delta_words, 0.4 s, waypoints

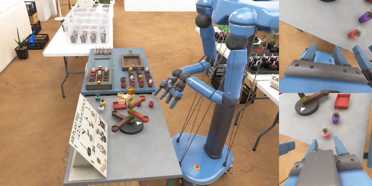R 163 909 1407, -64 63 -44, -56 0 83, 57. L 233 898 1281, -40 90 -14, -34 0 94, 57. Base. Camera 989, 1 53 85, 100 -2 0

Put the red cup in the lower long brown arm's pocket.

R left 42 down 52 near 28 tipaway 0 L right 0 B500500500
